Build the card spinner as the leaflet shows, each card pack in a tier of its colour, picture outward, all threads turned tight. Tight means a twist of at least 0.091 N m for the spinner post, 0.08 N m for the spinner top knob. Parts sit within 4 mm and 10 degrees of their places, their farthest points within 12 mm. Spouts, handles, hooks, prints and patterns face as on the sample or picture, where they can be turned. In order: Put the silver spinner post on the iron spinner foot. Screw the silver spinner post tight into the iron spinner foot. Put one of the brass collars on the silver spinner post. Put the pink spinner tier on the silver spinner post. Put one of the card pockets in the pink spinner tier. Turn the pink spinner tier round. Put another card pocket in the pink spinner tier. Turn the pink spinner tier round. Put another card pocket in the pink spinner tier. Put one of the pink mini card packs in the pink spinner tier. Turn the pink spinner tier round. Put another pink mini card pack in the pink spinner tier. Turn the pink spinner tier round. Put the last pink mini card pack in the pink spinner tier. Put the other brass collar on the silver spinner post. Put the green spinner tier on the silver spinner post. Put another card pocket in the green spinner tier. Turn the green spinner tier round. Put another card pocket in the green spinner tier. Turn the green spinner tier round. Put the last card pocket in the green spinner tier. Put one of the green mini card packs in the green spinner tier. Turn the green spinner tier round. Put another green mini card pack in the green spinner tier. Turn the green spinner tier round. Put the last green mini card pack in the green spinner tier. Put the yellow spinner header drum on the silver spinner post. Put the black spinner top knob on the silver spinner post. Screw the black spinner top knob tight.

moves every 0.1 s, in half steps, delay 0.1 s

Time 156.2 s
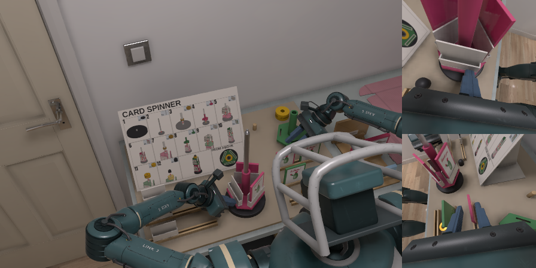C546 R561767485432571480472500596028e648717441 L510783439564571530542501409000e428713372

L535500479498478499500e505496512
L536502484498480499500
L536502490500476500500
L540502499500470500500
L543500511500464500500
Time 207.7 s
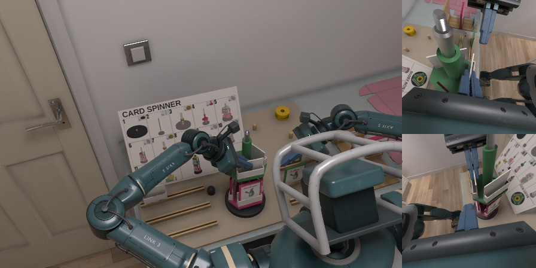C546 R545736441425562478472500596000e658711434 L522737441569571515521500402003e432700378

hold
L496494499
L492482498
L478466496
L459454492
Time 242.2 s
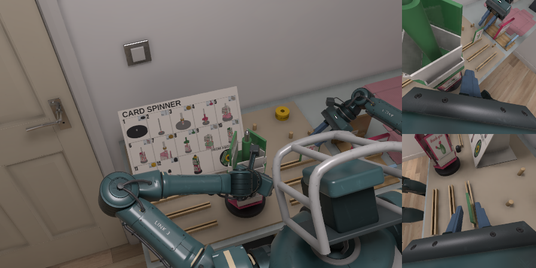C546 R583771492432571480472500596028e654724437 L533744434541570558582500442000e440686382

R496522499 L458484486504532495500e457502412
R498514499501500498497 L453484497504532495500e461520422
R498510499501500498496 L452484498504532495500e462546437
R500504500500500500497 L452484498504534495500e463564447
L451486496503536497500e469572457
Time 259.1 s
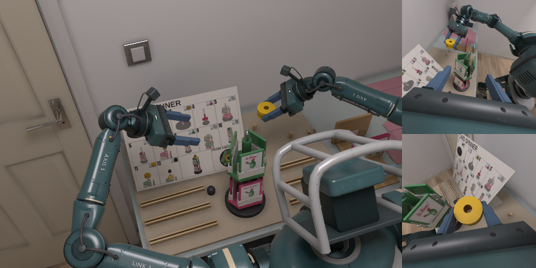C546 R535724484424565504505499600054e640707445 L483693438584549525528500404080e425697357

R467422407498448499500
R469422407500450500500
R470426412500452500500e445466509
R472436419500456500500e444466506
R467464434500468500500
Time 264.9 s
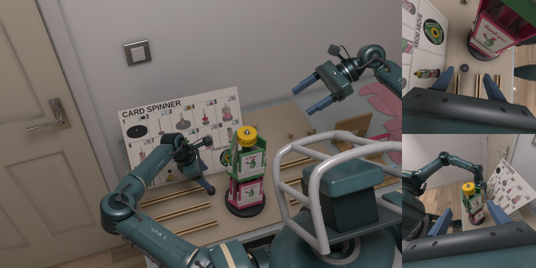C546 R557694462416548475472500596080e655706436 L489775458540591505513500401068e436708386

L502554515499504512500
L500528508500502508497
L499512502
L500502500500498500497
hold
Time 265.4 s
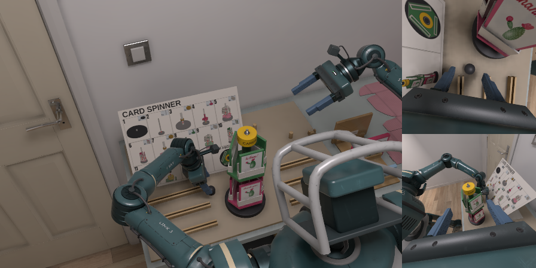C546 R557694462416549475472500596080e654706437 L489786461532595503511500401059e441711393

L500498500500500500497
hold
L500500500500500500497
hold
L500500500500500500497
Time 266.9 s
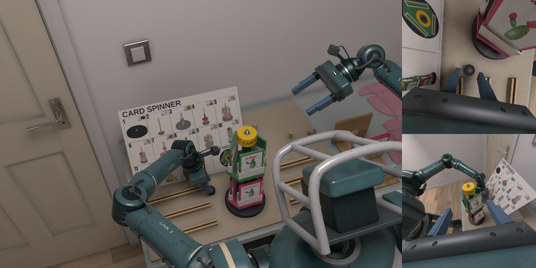C546 R557694462416549475472500596080e654706437 L490788460532595503511500401040e441711393

L511542497
L509530498
L506518500
hold
hold
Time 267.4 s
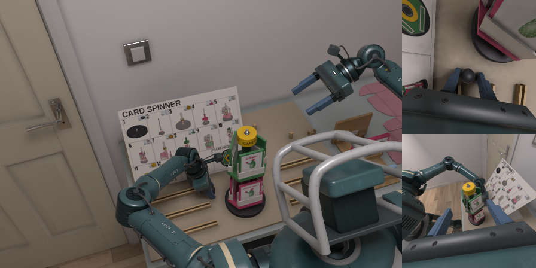C546 R557694461416549475472500596080e654706437 L492796460532595504511500401040e443716395

L501506498500500500460
hold
hold
hold
hold
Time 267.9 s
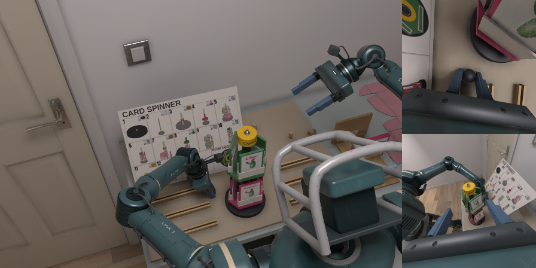C546 R557694461416549475472500596080e654706437 L492796459532595503511499401029e443716395

hold
L499494502
L499478502
L500450500502492501500
L499426496500480500500
L498406493500464500500e481442472
L495394490499450498500e480432463
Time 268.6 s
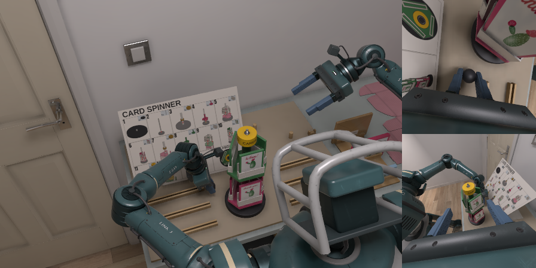C546 R557694462416549475472500596080e654706437 L492786459532595506518500402029e441710392

L493388488499444498500e483426458
L494388486498442499500e488430457
L493388488500442500500e495436461
L493386488500440500500e499440462
L493388488498440499500e506438464
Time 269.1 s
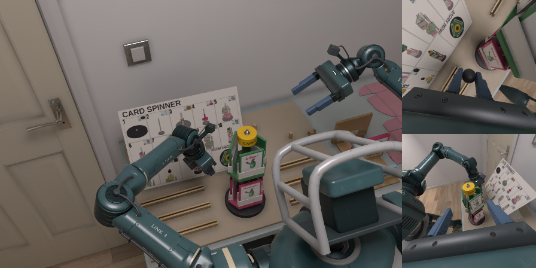C546 R557694462416549475472500596080e654706437 L490757456525595521564500423029e437692381

L491388487498442499500e512438468
L494388486499442498500e517438470
L498388487501440498500
L512392487500436500500
L530398490498432499500
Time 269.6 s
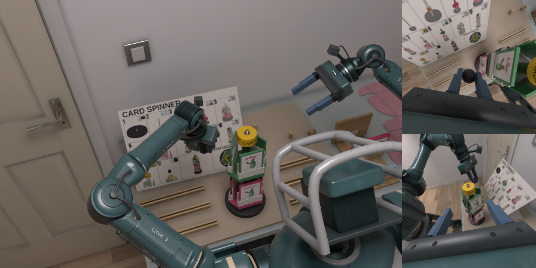C546 R557694462416549475472500596080e654706437 L488726453511594531595500468029e440675373

L559414492498432499500
L578432496498434499500e594426520
L594448499500436500500
L598460500500440500500
L590474499500448500500
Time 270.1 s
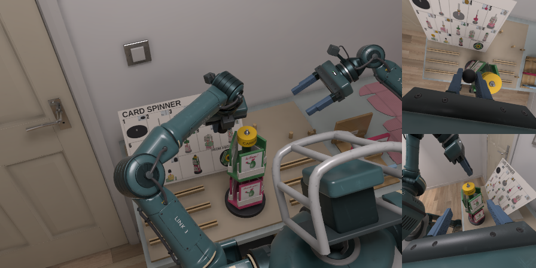C546 R557694462416549475472500596080e654706437 L505704451490595531596500529029e461657376

L571488500501458498500
L542506500501476498500
L513520500
L500518500
hold
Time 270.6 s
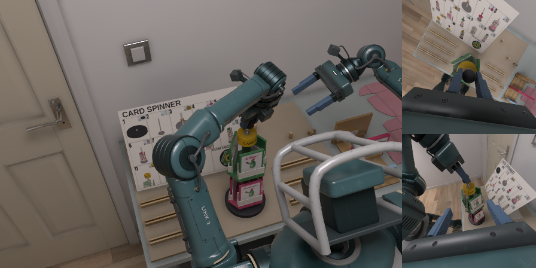C546 R557694462416549475472500596080e654706437 L520703451481594527582500557029e478651381

hold
L500500500
hold
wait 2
L498504499
L496510501
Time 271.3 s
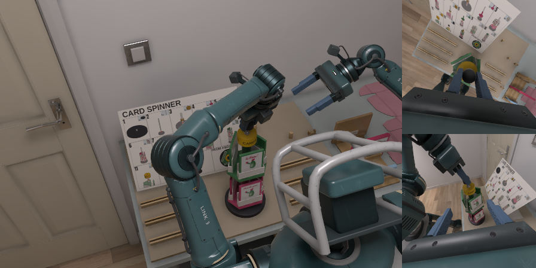C546 R557694462416549475472500596080e654706437 L520704451482595527583500556029e478652381

L495514503
L496512501
L498512501
L500512500
L500510500
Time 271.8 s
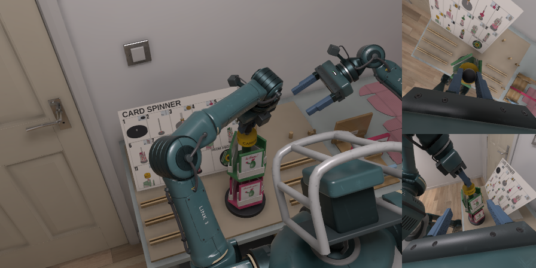C546 R557694462416549475472500596080e654706437 L519707451482595527583500556029e477652381

L500510500
hold
hold
hold
hold
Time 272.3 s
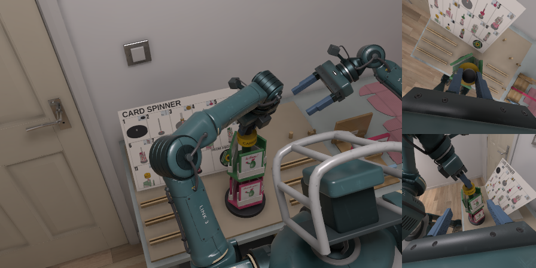C546 R557694462416549475472500596080e654706437 L519709451481595527583500556029e477653382

hold
hold
L498500499500498500513
hold
hold
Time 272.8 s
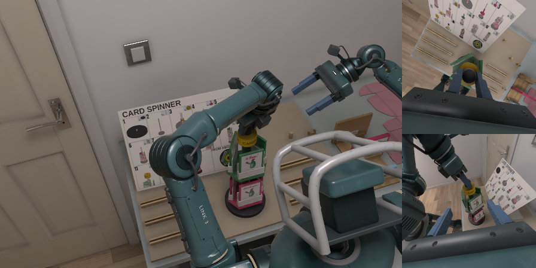C546 R557694462416549475472500596080e654706437 L519709451481595527582500557030e477653382

hold
L502500501499502498500
L502500499493502494500
L501502498486500490500
L501502498481500488500
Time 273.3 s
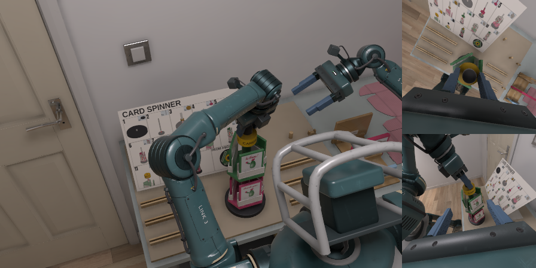C546 R557694462416549475472500596080e654706437 L519709451483595525583500556042e476653382

L501502496475500484500
L501502496474500482500
L499502496478500483500
L501502498483500489500
L501500498490500493500
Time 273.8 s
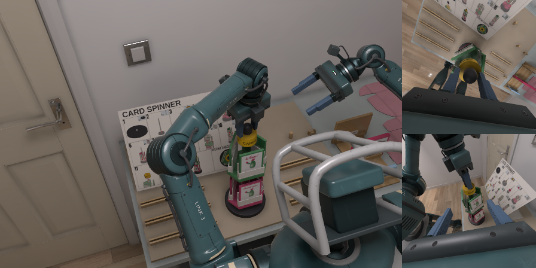C546 R557694462416549475472500596080e654706437 L519709450497600505582500557042e473659388

hold
hold
hold
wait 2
L503500503
L505500504500500500460
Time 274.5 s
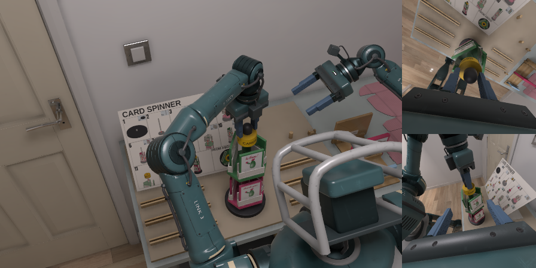C546 R557694462416549475472500596080e654706437 L519709450500600500582500557042e473660390

L505500504500500500460
L502500501500500500460
hold
hold
hold
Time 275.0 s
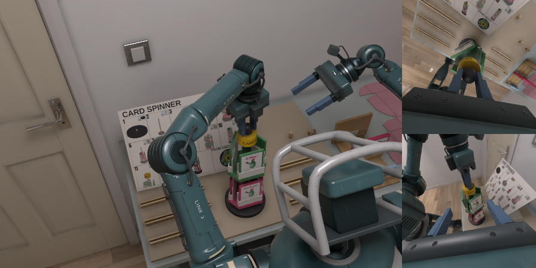C546 R557694462416549475472500596080e654706437 L520709450500600500582500557029e474660390

hold
hold
hold
hold
L502502501
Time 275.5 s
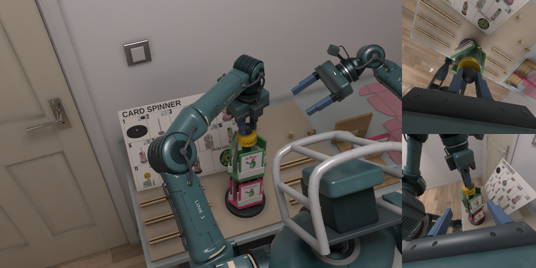C546 R557694462416549475472500596080e654706437 L520709450500600500582500557029e474660390

hold
hold
hold
L502504501500522500500
L502506501500548500500e494506505
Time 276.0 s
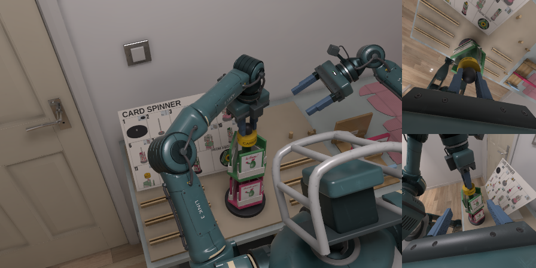C546 R557694462416549475472500596080e654706437 L520709450500600500582500557029e474660390

L502506501500576500500
L502506501502598501500
L502506501502608501500
L502506501502608501500
L502506501500608500500
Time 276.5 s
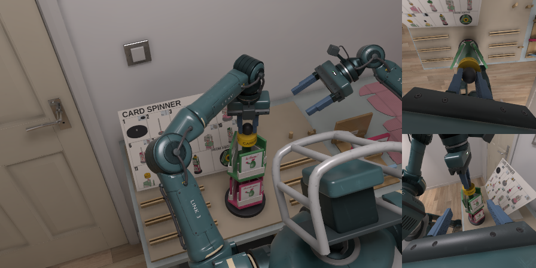C546 R557694462416549475472500596080e654706437 L520709450500600500599500489029e471664393

L502506501500610500500e492520514
L502506501502610501500
L504506501502610501500
L504506501502610501500
L504506501502610501500
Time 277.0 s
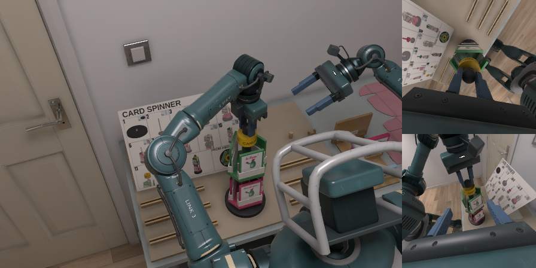C546 R557694462416549475472500596080e654706437 L520709450500600500545500411029e468670397

L502506499502610501500e494520513
L502506499502610501500
L504506499502610501500e498514508
L504506499502610501500e499502502
L502506499502610501500
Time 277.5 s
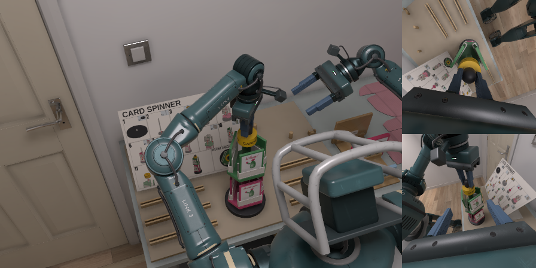C546 R557694462416549475472500596080e654706437 L520709450500600500449500414029e467675400

L502506499502610501500e498504501
L502506499500610500500e498500499
L502506499500606500500
L502506499500588500500
L502506499500564500500
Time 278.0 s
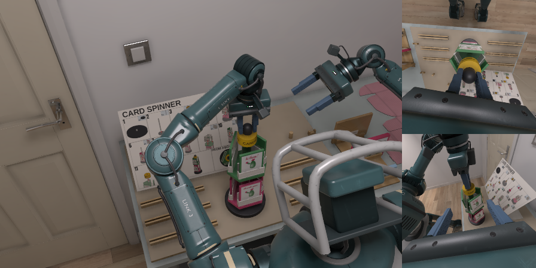C546 R557694462416549475472500596080e654706437 L520709450500600500400500496029e467676401

L502506499500536500500
L502506499500514500500
hold
hold
L501504498500500500510
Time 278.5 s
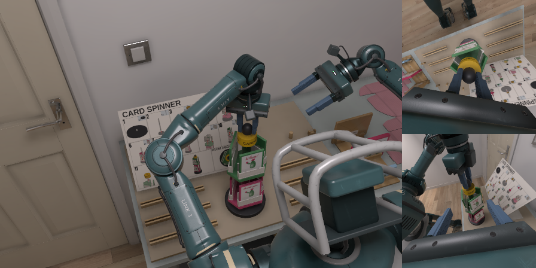C546 R557694462416549475472500596080e654706437 L520709450500600500403500526029e467678402

L501500498500498500500
L501500498500478500500e500490494
L500498500500452500500e503474484
L500498500500422500500e506466479
L500498500501400498500
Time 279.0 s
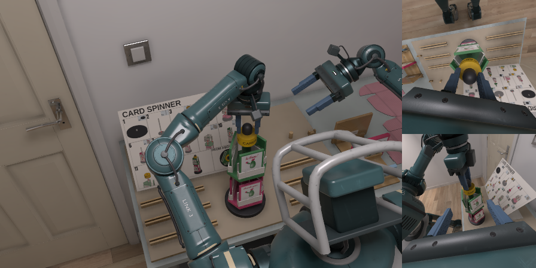C546 R557694462416549475472500596080e654706437 L520709450500600500400500501039e467675400

L500500500501390498500e505474483
L499500502500388500500
L500500500500388500500
L500500500500388500500
L500500500499388498500e511474483
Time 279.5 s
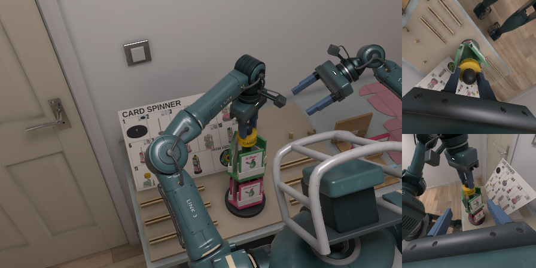C546 R557694462416549475472500596080e654706437 L520709450500600500446500416039e469668396

L502500501499388498500
L500500500500388500500
L500500500500388500500
L500500500500388500500
L501500498498388499500
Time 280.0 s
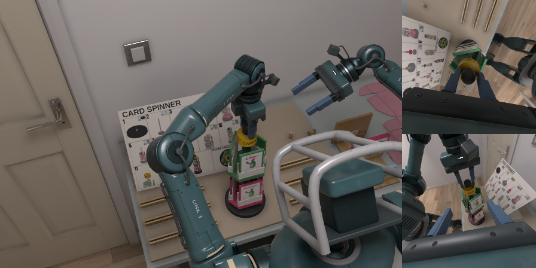C546 R557694462416549475472500596080e654706437 L520709450500600500546500411039e472662392

L502500501499388498500
L500498500500388500500
L500500500500388500500e525474480
L500500500500388500500
L500500500500388500500
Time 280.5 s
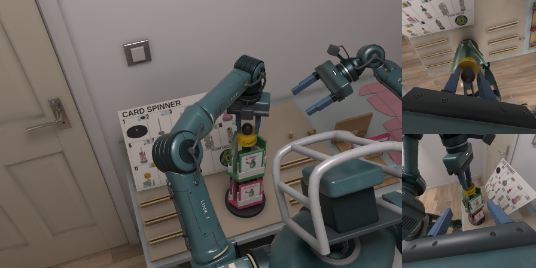C546 R557694462416549475472500596080e654706437 L520709450500600500600500495039e477657388

L500500500498388499500e513490491
L500500500499388498500e503496497
L500500500499388498500e500500500
L500500500500388500500e498502501
L500500500500388500500
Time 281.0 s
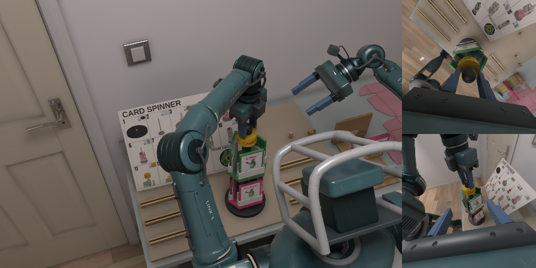C546 R557694462416549475472500596080e654706437 L520709450501600500555500583039e480654385

L500500500498388499500e505496497
L500500500498392499500e499502504
L500500500498410499500
L500500500500434500461
L502498501500466500500
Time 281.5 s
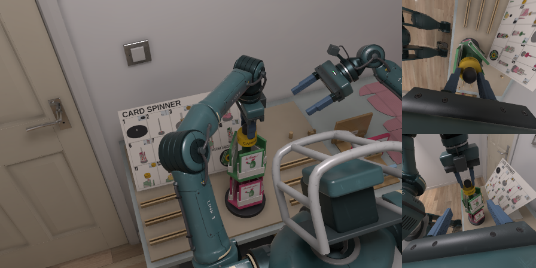C546 R557694462416549475472500596080e654706437 L520709450500600500466500594039e481653385

L500500500500490500500
hold
L501500498500504500500
L501500498500524500500
L501500498500548500500
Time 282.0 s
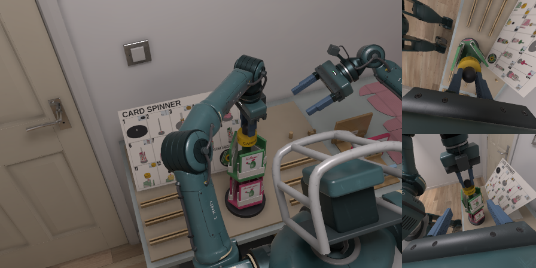C546 R557694462416549475472500596080e654706437 L520709450500600500460500592029e483652384

L501500498500578500500
L501500498500600500500
L500502500502610501500
L500502500502612501500
L500502500502612501500
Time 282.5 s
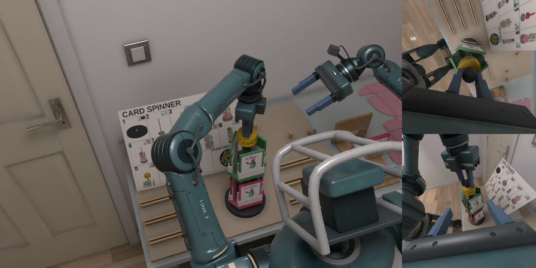C546 R557694462416549475472500596080e654706437 L520709450500600500540500592029e477657388

L499502502502612501500
L499502502502612501500
L501502502502612499500e485522514
L501502502502612499500
L501502502502612499500
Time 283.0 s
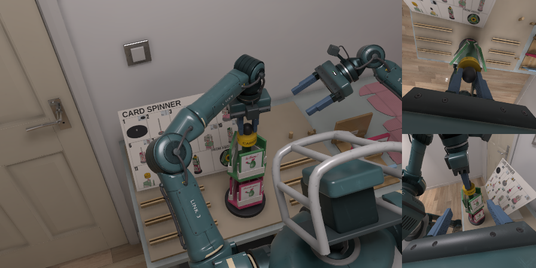C546 R557694461416549475472500596080e654706437 L520709450500600499599500512029e471664393

L503502503502612499500
L503502503502612499500
L503502503502612499500e492520512
L504502501502612501500
L506502502502614501500
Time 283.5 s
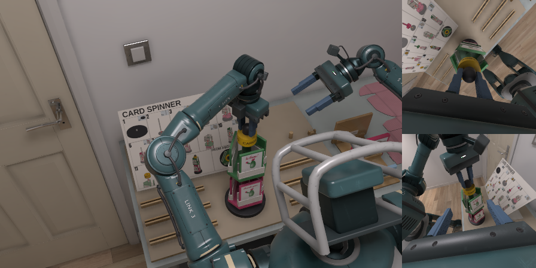C546 R557694462416549475472500596080e654706437 L520709450500600500561500421029e468670397

L504502501500614500500
L504502501500612500500
L506502500502612501500e499506504
L506502500502614501500e501496498
L506502500502614501500e498500499
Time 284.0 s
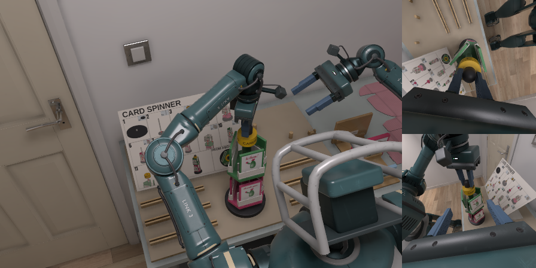C546 R557694462416549475472500596080e654706437 L520709450499600500462499407029e467675400

L504502499500612500500e499498498
L505502497500612500500
L505502497500612500500e499498498
L503502497500610500500
L503502497500590500500e498506501
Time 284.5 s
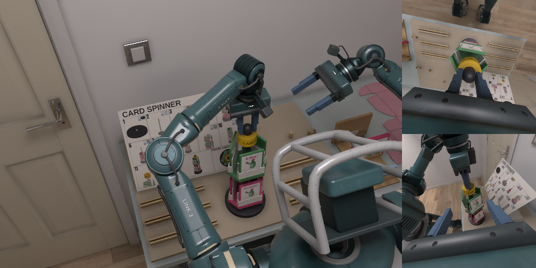C546 R557694462416549475472500596080e654706437 L520709451499600500401499485029e467675400

L503502497500566500500
L503502497500536500500
hold
hold
L501502496500500500510
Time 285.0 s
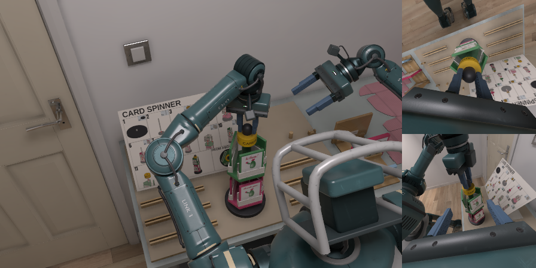C546 R557694462416549475472500596080e654706437 L520709451500600500403500526029e467677401

L501502496500500500509
hold
hold
L500500500500496500500
L500500500500476500500
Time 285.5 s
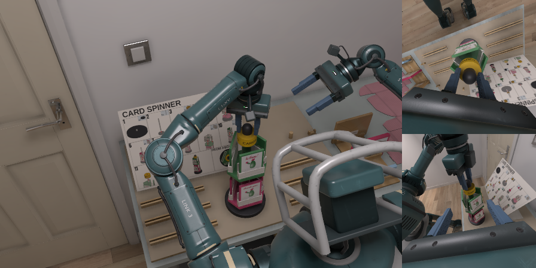C546 R557694462416549475472500596080e654706437 L520710450500600500403500526038e467677401

L500500500500452500500
L502500501501422498500
L502500501499400498500e504478487
L500500500498390499500
L500498500500388500500
